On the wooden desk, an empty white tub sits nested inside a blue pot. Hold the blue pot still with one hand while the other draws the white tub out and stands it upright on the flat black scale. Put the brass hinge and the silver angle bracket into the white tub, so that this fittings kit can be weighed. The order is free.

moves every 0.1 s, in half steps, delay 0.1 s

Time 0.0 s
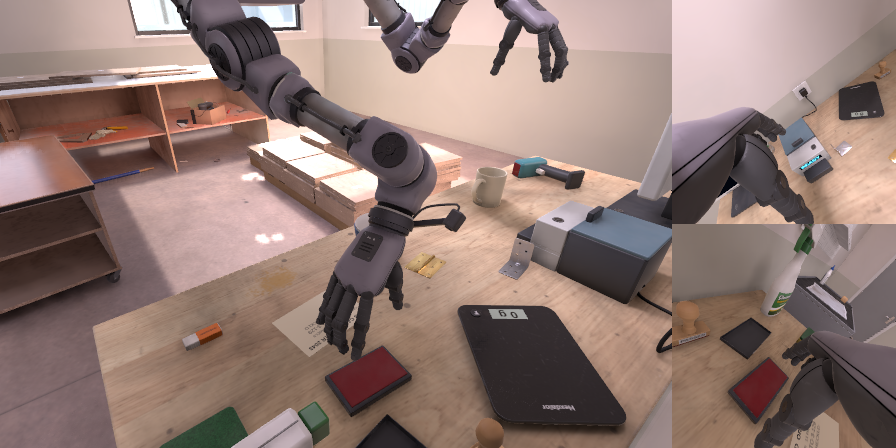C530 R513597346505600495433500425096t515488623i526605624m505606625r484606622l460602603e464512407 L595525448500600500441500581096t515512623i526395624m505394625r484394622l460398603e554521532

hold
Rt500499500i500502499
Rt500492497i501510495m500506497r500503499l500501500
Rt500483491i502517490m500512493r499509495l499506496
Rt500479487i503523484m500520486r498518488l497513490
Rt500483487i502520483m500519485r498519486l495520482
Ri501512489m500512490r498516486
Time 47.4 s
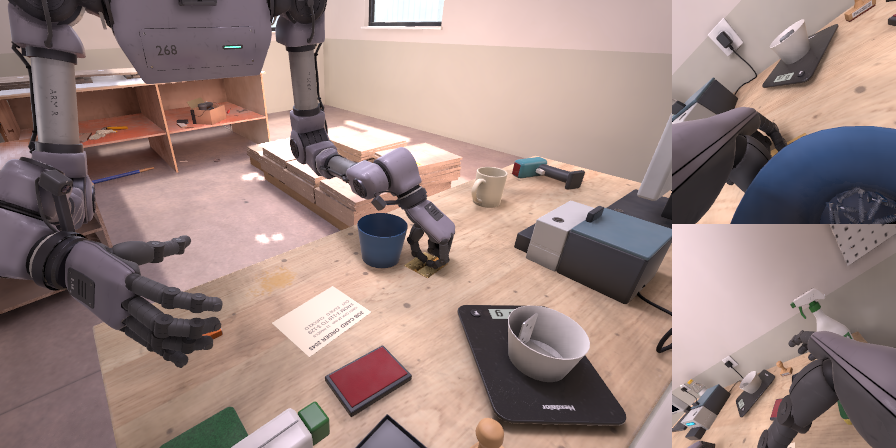C530 R461565336583531546549500413096t515466609i528627610m505628611r482627608l456620588e371573405 L549618412500600500422500563000t515464608i521448609m505456567r488459558l473462553e482575492

L500496500
L502490499m500499498r500499499l500499499
L509482496
L515474493
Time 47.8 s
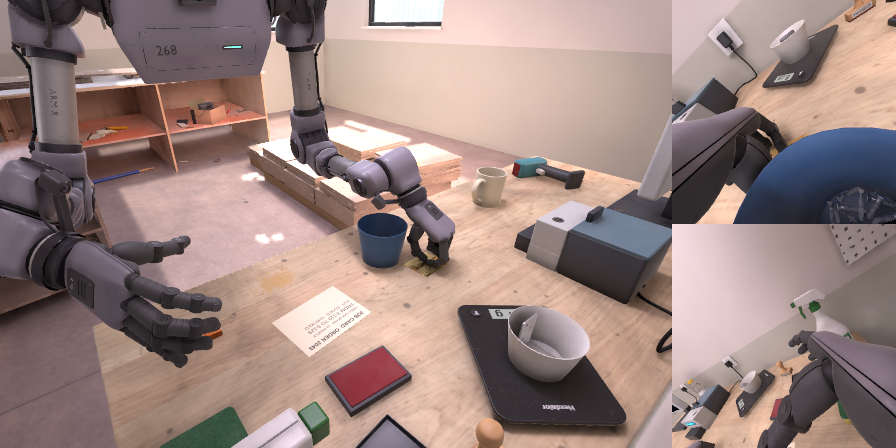C530 R461565336583531546549500413096t515466609i528627610m505628611r482627608l456620588e371573405 L549617412500600500422500563000t515464608i521448609m505456564r488458556l473461551e482575492

L520462491
L526452486499504498500
L529442471499514494500
L525432453499526487500
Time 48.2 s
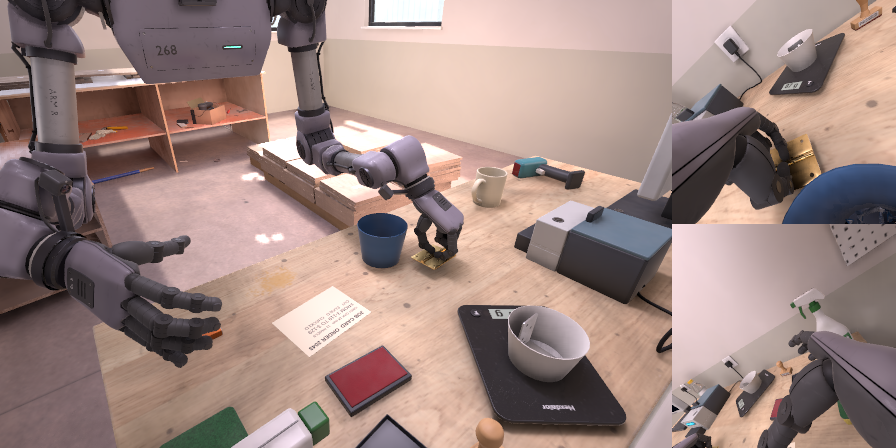C530 R461565336583531546549500413096t515466609i528627610m505628611r482627608l456620588e371573405 L553610410501600500423501564000t515464608i521448609m505455563r488458556l472461551e487575491

L520434438498538481500
L518440430496544478500
L520448429496546478500
L521452426496548478500
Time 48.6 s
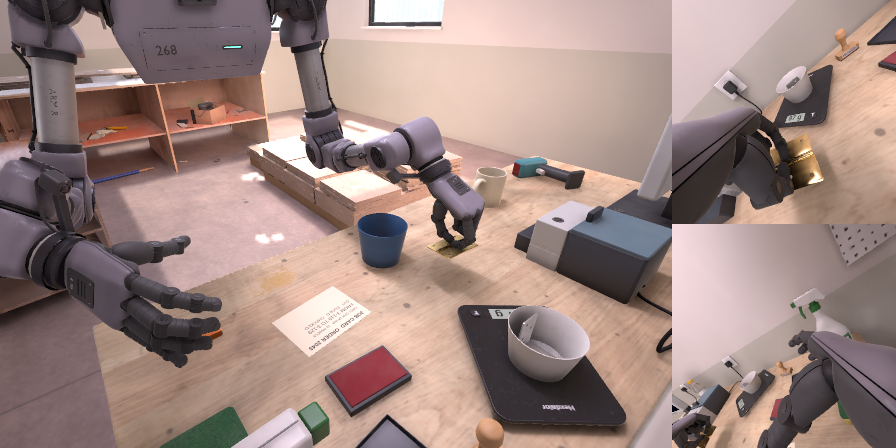C530 R461565336583531546549500413096t515466609i528627610m505628611r482627608l456620588e371573405 L558597398512599497441510580000t515464608i521448609m505455563r488458556l472461551e494575483

L521458426495548476500
L521464426495548476500t503490495r500499500l500499500
L520468429497548475500
L520474429498546477500
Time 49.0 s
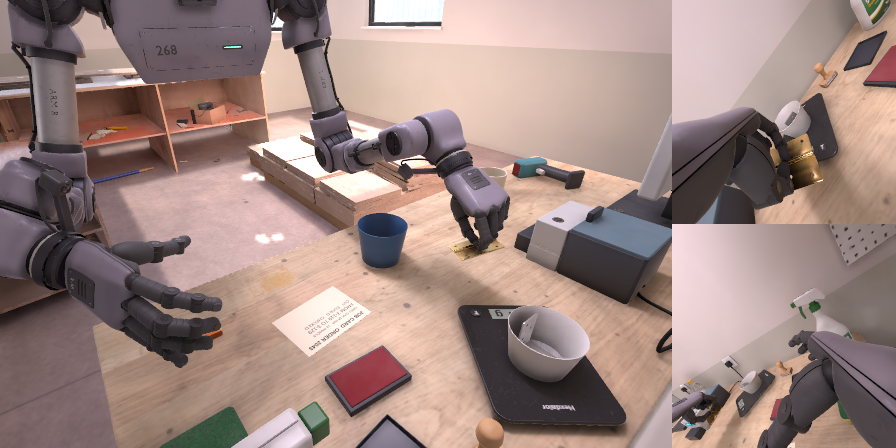C530 R461565336583531546549500413096t515466609i528627610m505628611r482627608l456620588e371573405 L563588382526596488474519595000t515464608i521448609m505455563r488458556l472460551e501573473

L520480429496546478500
L522484428496548478500
L523490430496548478500
L523494430496546478500
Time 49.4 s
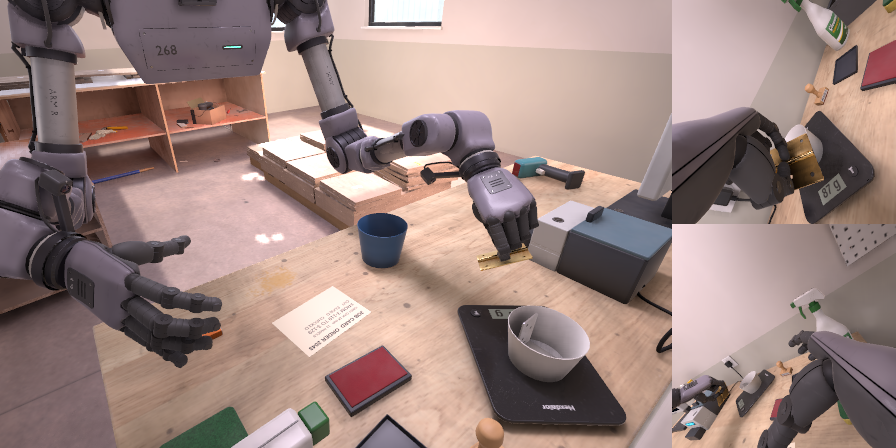C530 R461565336583531546549500413096t515466609i528627610m505628611r482627608l456620588e371573405 L568584367536590476511522597000t515464608i521448609m505455563r488457556l472460551e509570463

L521500431496546478500
L521504431496548478500
L522512433496546478500
L521518437497542479500
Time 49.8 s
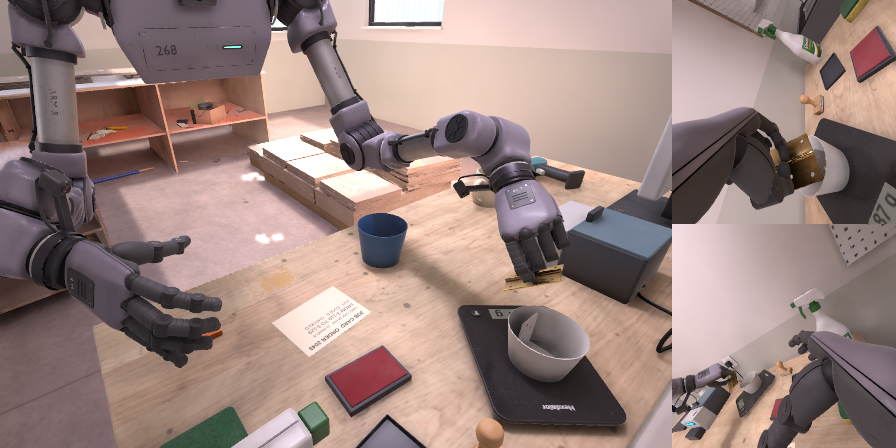C530 R461565336583531546549500413096t515466609i528627610m505628611r482627608l456620588e371573405 L572583352539583461545520587000t515464608i521448609m505455563r488457556l472460551e517563452

L517520450497534484500
L512516464499526487500
L507510481498514492500
L501506493
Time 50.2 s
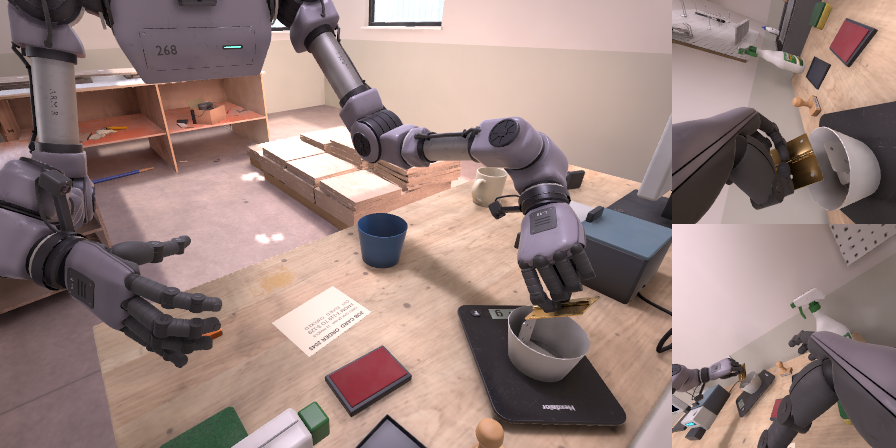C530 R461565336583531546549500413096t515466609i528627610m505628611r482627608l456620588e371573405 L576587341538577449567514572000t515464608i521448609m505455563r488457556l472460551e523555441

hold
hold
hold
L499516503504498494500
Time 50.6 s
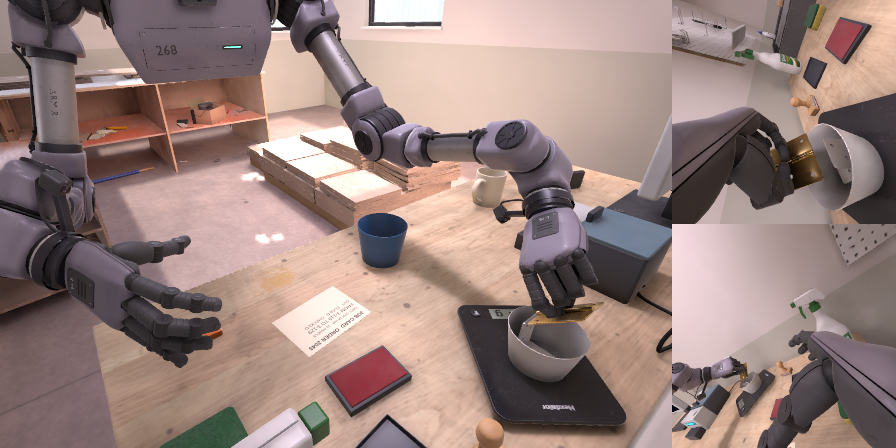C530 R461565336583531546549500413096t515466609i528627610m505628611r482627608l456620588e371573405 L576587340538577448569514571000t515464608i521448609m505455563r488457556l472460551e523554440

L498534505507496490500
L497548503
L499548503503498497500
L500542500
